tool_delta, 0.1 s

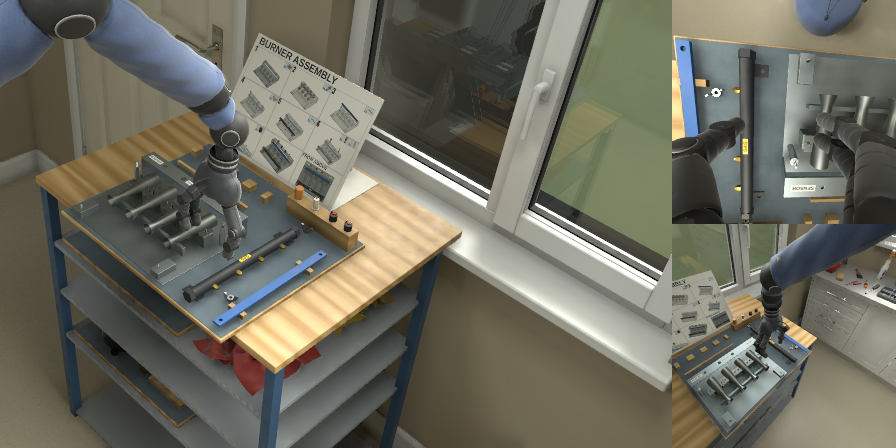R -141 1131 1347, -13 99 -3, -75 -8 66, 94, tips 0 -64 177, 15 52 178, -15 53 178. Base. Camera 2131, 7 62 78, 99 -12 0

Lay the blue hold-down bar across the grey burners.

R499484498502499500481t500509500i500488491m500488492 B500500500
